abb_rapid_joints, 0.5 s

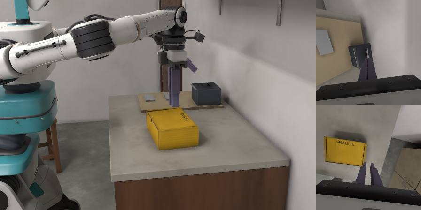R joints 107 34 -97 79 -77 95 41, 533 -199 1012, 0 0 -100, 8 -100 0, 16. L joints 95 46 -92 83 -116 57 134, 712 281 1009, 70 -2 -71, 71 -2 70, 0. Torso joints 337. Base. Camera 342 -1226 1337, 13 94 -31, 99 -14 -2
T_ROB_R: MoveAbsJ [106.9,33.6,-96.7,78.8,-76.7,95.4,40.6], vmax, fine, tool0;
T_ROB_R: g_MoveTo 16.0;
T_ROB_L: MoveAbsJ [95.2,46.0,-92.1,83.2,-116.1,57.1,134.3], vmax, fine, tool0;
T_ROB_L: g_MoveTo 0.2;
Set_torso [337.2];
Set_base [0.0,0.0,0.0];

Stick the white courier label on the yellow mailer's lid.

T_ROB_R: MoveAbsJ [106.8,33.6,-96.7,78.7,-76.8,95.4,40.6], vmax, fine, tool0;
T_ROB_L: MoveAbsJ [99.7,47.3,-88.7,88.5,-104.4,58.3,119.7], vmax, fine, tool0;
T_ROB_L: g_MoveTo 0.0;
Set_base [0.2,0.0,0.0];
